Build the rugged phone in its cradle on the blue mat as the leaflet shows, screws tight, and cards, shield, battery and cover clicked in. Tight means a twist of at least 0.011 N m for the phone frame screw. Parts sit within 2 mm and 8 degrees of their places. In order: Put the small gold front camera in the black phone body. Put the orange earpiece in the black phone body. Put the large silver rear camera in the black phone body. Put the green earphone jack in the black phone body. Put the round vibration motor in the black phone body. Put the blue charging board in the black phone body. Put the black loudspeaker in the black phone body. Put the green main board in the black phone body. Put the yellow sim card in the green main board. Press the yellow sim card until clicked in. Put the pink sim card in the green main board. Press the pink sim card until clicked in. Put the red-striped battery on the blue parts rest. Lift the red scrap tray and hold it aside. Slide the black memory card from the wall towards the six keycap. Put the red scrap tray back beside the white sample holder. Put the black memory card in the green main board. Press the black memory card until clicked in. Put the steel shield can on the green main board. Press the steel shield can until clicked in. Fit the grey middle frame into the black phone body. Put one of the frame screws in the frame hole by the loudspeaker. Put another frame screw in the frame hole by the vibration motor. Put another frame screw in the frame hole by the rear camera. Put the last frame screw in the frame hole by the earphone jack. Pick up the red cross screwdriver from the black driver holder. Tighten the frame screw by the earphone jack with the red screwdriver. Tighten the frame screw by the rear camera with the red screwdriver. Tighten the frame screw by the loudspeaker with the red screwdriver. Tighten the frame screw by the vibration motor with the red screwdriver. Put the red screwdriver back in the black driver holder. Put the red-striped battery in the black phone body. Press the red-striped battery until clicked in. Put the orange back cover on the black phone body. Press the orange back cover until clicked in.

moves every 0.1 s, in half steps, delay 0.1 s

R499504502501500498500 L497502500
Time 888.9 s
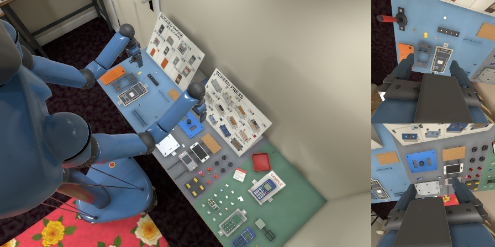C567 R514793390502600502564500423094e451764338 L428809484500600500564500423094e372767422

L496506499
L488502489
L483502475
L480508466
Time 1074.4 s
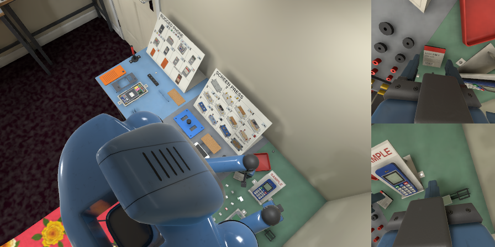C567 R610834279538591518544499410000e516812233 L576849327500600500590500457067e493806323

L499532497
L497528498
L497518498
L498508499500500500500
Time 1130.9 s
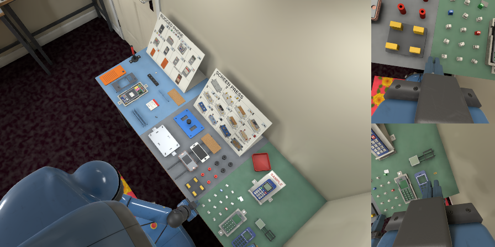C567 R581822234538590519545500411006e487799188 L516854289546581536562500421005e407797284

L482506483476500532500
L473508475468500544500
R499504494 L468508469464500550500
L471506471464500546500
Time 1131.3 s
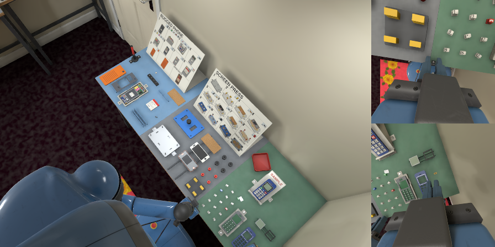C567 R581822234538590519545500411006e487799188 L512855285523595518562500421016e412798280

L478504478469500539500
L487504487483500525500
L494502494
hold
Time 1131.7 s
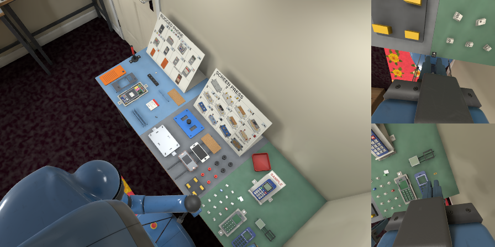C567 R582822234538591519545500411006e487799188 L509855282500600500561500421016e423800278

L496502495
hold
L498504496500500500500
hold
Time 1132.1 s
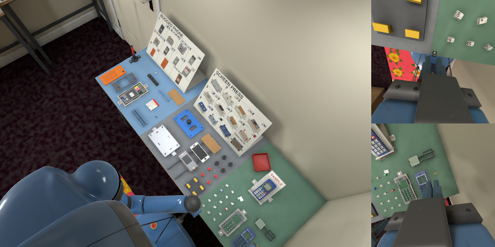C567 R581822234538590519545500411006e487799188 L508855282500600500562500421016e423800278

L499502497
hold
hold
hold
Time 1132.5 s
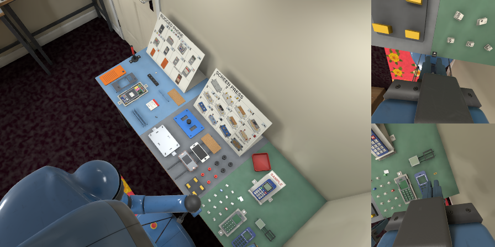C567 R582822234538590519545500411006e487799188 L508855282500600500562500421016e423800278

hold
L498506496
L498510496
L496510495
L496510495
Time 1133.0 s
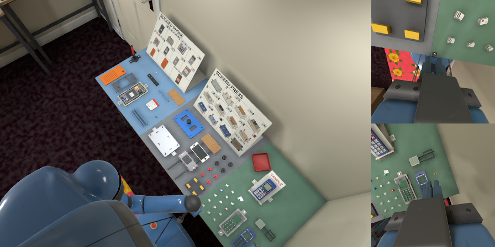C567 R582822234538591519545500411006e487799188 L508856282500600500562500421016e423800278

hold
hold
hold
L501502496500500500497
hold
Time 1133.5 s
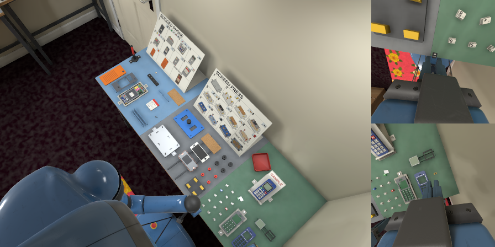C567 R582822234538590519545500411006e487799188 L508857282500600500562500421016e423800278

L498502496
L498502496500500500497
hold
hold
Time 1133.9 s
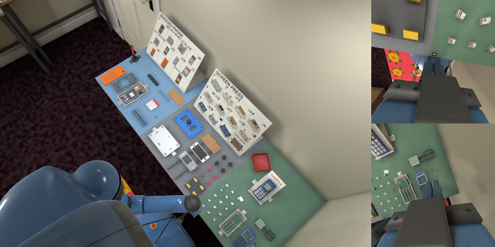C567 R582822234538590519545500411006e487799188 L508857282500600500562500421011e423800278

L498484496
L497466498
L494450506
L488438518
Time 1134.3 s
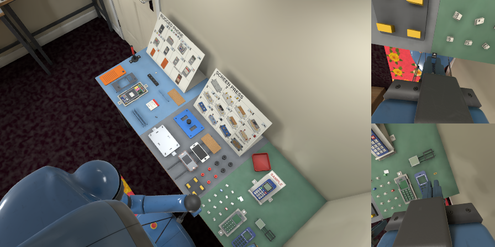C567 R582822234538590519545500411006e487799188 L508852282500600500562500421011e423800278

L477440542
L468454565
L460474581
L456492591
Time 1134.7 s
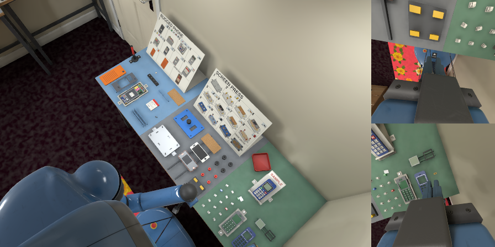C567 R582822234538590519545500411006e487799188 L503839294500600499561499421011e422800276

L455500592
L456502594
L455504595
L454504597
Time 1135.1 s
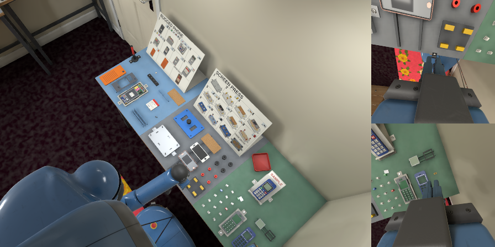C567 R582822234538590519545500411006e487799188 L493838315500600499561499421011e421799272

L454504597
L454504597
L454504597
L454502597
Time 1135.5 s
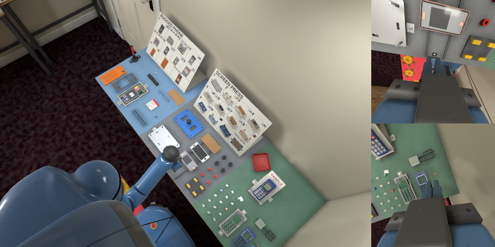C567 R582822234538590519545500411006e487799188 L483839336500600499561499421011e427800273

L454502597
L454502597
L454502597
L454502597
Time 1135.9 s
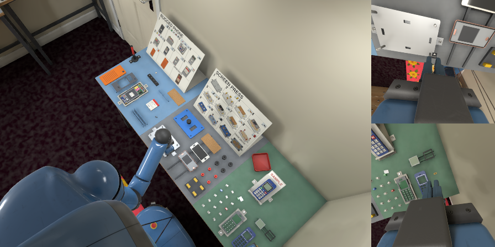C567 R582822234538590519545500411006e487799188 L474839357500600499561499421011e434800283

L454502597
L454502597
L456500591
L460500584
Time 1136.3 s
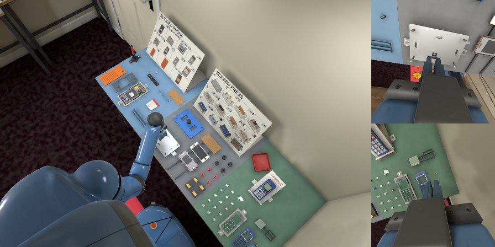C567 R582822234538590519545500411006e487799188 L464839378500600499561499421011e437798298

L466500569
L473500551
L482500534
L488500518
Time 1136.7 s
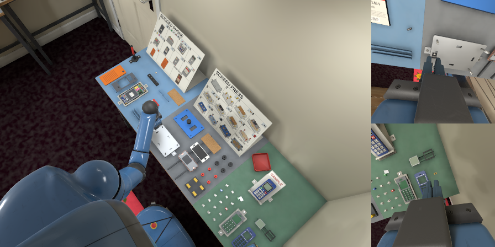C567 R582822234538590519545500411006e487799188 L458839393500600499561499421011e437794311

L493500507
hold
hold
hold
hold
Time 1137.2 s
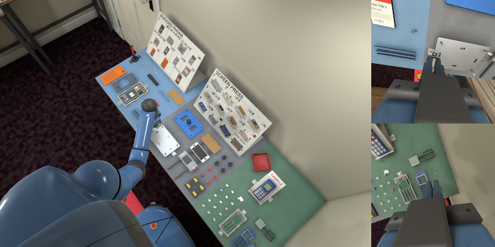C567 R582822234538590519545500411006e487799188 L457839395500600500561500421011e437793313

hold
L498502499
hold
hold
L497500498
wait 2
B500506499
B502516499
